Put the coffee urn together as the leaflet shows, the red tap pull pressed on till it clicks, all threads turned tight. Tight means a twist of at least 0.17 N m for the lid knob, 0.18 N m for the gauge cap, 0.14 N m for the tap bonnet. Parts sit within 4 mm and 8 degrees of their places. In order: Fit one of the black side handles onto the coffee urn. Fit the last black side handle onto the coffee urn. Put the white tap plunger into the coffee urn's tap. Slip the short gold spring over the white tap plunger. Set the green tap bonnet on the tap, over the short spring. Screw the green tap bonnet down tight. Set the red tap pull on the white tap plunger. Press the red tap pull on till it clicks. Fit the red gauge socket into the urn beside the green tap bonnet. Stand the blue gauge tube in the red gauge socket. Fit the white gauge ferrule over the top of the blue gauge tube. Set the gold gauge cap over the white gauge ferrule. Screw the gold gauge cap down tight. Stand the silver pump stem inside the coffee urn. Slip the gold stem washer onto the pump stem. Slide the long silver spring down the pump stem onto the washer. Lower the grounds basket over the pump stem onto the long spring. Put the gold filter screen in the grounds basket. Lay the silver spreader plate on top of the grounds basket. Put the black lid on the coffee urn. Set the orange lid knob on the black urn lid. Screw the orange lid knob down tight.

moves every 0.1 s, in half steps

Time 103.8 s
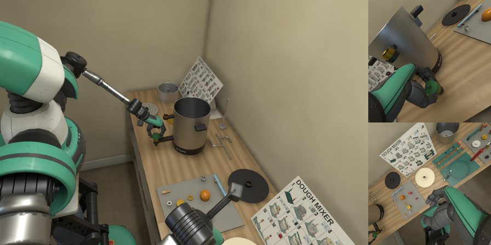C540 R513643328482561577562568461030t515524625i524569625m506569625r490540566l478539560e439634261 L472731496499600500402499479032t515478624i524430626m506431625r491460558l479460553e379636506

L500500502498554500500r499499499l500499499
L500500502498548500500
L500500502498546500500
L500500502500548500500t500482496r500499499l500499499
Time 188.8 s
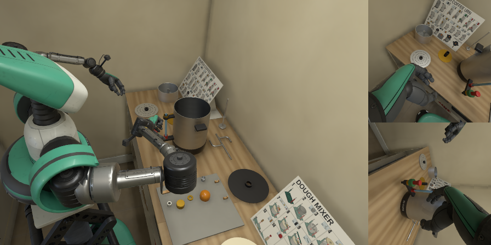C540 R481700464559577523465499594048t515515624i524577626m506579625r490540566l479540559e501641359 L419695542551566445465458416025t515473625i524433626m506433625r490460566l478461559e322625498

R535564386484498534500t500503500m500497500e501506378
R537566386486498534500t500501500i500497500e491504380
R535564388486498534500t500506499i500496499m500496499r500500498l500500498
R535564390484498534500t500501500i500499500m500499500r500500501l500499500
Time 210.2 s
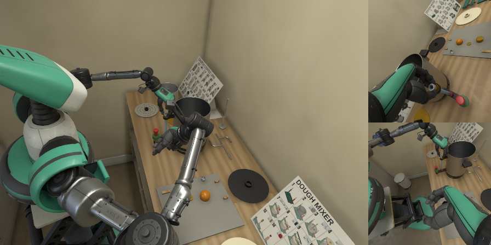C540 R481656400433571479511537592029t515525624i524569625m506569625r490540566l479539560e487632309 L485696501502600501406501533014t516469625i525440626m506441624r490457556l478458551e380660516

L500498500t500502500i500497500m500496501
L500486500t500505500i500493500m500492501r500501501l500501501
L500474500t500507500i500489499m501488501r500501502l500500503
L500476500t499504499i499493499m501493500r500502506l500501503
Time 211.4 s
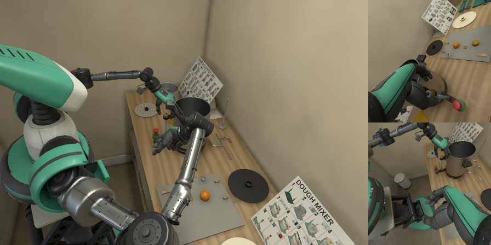C540 R481656400433571479511537592029t515525624i524569625m506569625r490540566l479539560e487632309 L485694492502600501407501537054t515487625i524419626m506418626r490460565l479461559e381660516

L505528390500516500500
L513536380500518500500e534518490
L521544378500520500500
L527550380498520500500
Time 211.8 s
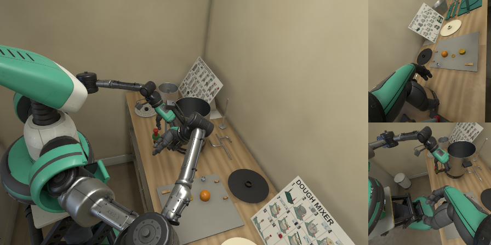C540 R481656400433571479511537592029t515525624i524569625m506569625r490540566l479539560e487632309 L487700472502600502412501547059t515490624i524416626m506416625r491460565l479461559e388664513

L535556384498520500500
L539560388498518500500
L539562388500518500500
L539562388500518500500
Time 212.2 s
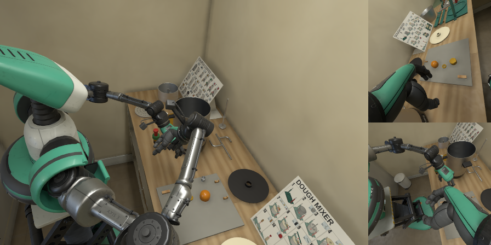C540 R481656400433571479511537592029t515525624i524569625m506569625r490540566l479539560e487632309 L495713446501600500420500560059t515490624i524416626m506416625r491460565l479461559e402671505

L539562390500520500500e572526442
L539562390500520500500e570524436
L539564390500520500500e566524428
L537564390500520500500
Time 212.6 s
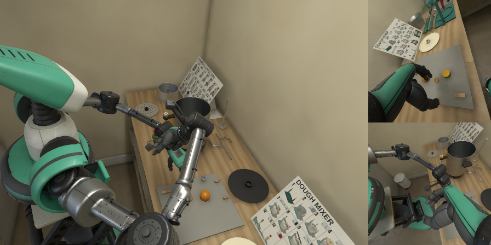C540 R481656400433571479511537592029t515525624i524569625m506569625r490540566l479539560e487632309 L501724426500600500428500569059t515490624i524416626m506416625r491460565l479461559e416676492

L533570398500520500500
L529576410498520498500
L518576438498514498500
L510568470500508498500
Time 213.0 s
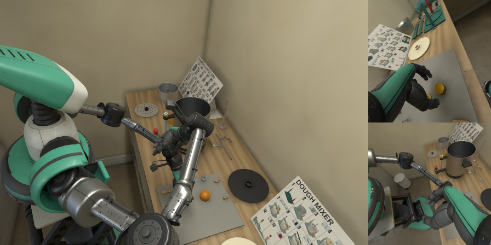C540 R481656400433571479511537592029t515525624i524569625m506569625r490540566l479539560e487632309 L507741407500600500438500578059t515490624i524416626m506416625r491460565l479461559e425682476

L502550494
L500524502
hold
hold
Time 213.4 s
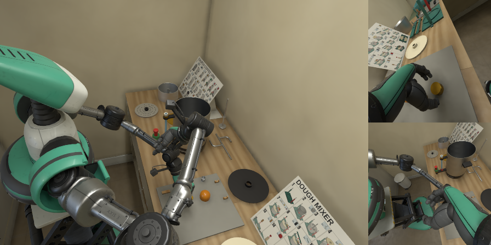C540 R481656400433571479511537592029t515525624i524569625m506569625r490540566l479539560e487632309 L507745407500600500438500579059t515490624i524416626m506416625r491460565l479461559e424684473

hold
L500510498t500496500i500503500m500503500
L500522496t500494500i500505500m500505500
L500534498t500494500m500505500
L500534500t500495500i500505500m500505500
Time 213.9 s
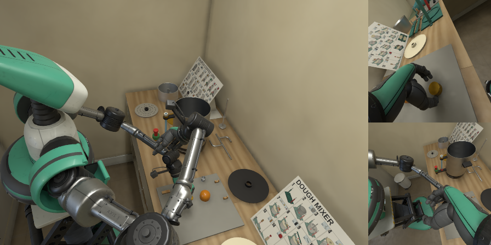C540 R481656400433571479511537592029t515525624i524569625m506569625r490540566l479539560e487632309 L507749406500600500438500579050t515485624i524420626m506420625r491460565l479461559e424685471

L498524500t500496500i500505500m500505500
L500510498498500500500t500497500i500505500m500505500
L500502500t500497500i500506500m500505500
Lt500497500i500506500m500505500
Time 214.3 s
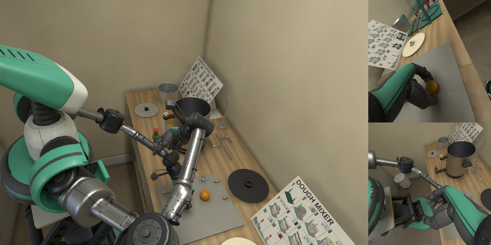C540 R481656400433571479511537592029t515525624i524569625m506569625r490540566l479539560e487632309 L507752406500600500438500579040t515481624i524426626m506426625r491460565l479461559e424687470

Lt500496500i500506500m500505500
Lt500496500i500506500m501505500
Lt500501500i500501500m501505500
Lt500499500i500502500m500501500
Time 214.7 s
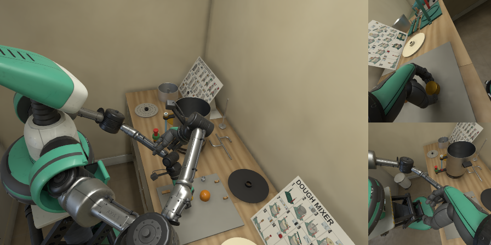C540 R481656400433571479511537592029t515525624i524569625m506569625r490540566l479539560e487632309 L507752406500600499438501579033t515480624i524431626m507432626r491460565l479461559e424687470

Lt501492499i499505499m500502499
Lt501485497i499508498m499505498r500500497l500500498
Li499507498
Lt501486497i499508498m500506498r500500497l501500497
Lr500500497
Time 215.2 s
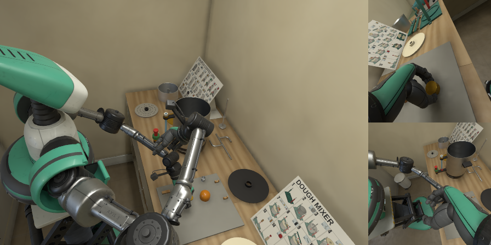C540 R481656400433571479511537592029t515525624i524569625m506569625r490540566l479539560e487632309 L507753406500600499438501579030t515478624i524432626m506432625r491460562l479461556e424687470

L500486500t501486497i499509498m500507498l501499498
L500464500r500500497l500500498
L498436510t502485497l500500498e504472530
L494414530r499499497l500500498
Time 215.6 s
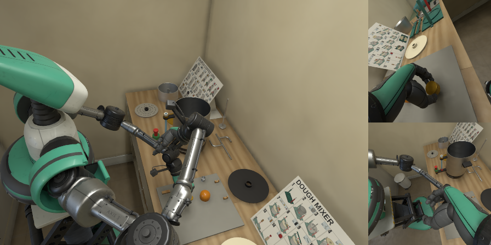C540 R481656400433571479511537592029t515525624i524569625m506569625r490540566l479539560e487632309 L507744407500600499438501579030t515478624i524433626m506433625r491460559l479461554e424685473

L486406558500498500500t502483496i499510497m500507497l500499498
L479410582t502482496m500508497l500499498
L475416600r500499499
L475420608t502481496l500499499
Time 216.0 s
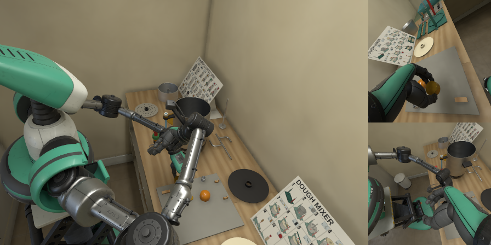C540 R481656400433571479511537592029t515525624i524569625m506569625r490540566l479539560e487632309 L503727424501600499437501578030t515478624i525433625m506433625r490459557l479459552e419678487

L473424612500498502500r500499499
L473426612e452464566
L471426612500498500500e450462560
L473428614r500498499e450464552
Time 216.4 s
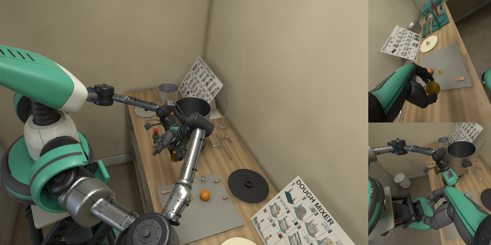C540 R481656400433571479511537592029t515525624i524569625m506569625r490540566l479539560e487632309 L498712446501600499436501577030t515478624i525433626m506433625r490458556l478459551e409671500

L473426614e452466544
L473428614e456466540
L473428614500498502500
L473428614
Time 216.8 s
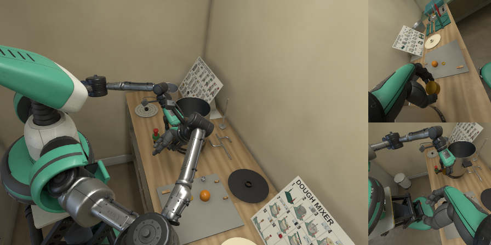C540 R481656400433571479511537592029t515525624i524569625m506569625r490540566l479539560e487632309 L493698469501600500436501577030t515478624i525433626m506433625r490457556l478459551e400665509

L473430614498498500500
L471432614
L471442614
L473454610500498500500
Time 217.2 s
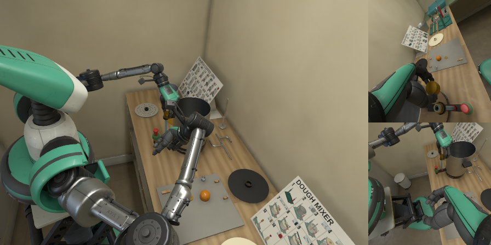C540 R481656400433571479511537592029t515525624i524569625m506569625r490540566l479539560e487632309 L488687489502600499435502576030t515478624i525433626m506433625r490457556l478459551e394659513

L479484586e484482508
L490522548
L496536516
L500526502
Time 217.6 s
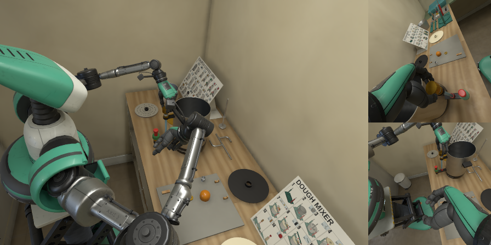C540 R481656400433571479511537592029t515525624i524569625m506569625r490540566l479539560e487632309 L486688501502600498435502576030t515478624i525433626m506433625r490457556l478459551e391659514

L500506500
hold
hold
hold
L500498498e496480506
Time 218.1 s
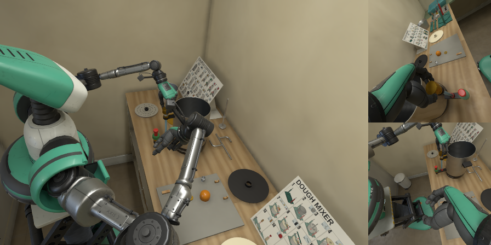C540 R481656400433571479511537592029t515525624i524569625m506569625r490540566l479539560e487632309 L486689501502600499435502576030t515478624i525433626m506433625r490457556l478459551e391659514

Le492462510
Le490454510
Lt503482495e492454508
Le494454506
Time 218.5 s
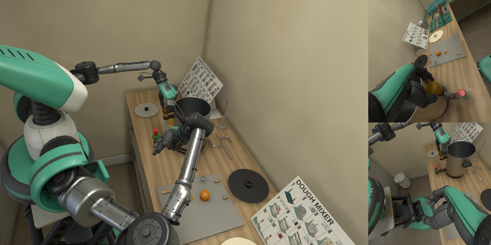C540 R481656400433571479511537592029t515525624i524569625m506569625r490540566l479539560e487632309 L486689500501600499435502576030t516478624i525433626m506433625r490457556l478459551e389651515

Le494456504
Le496454502
Le496452500
Le498452498
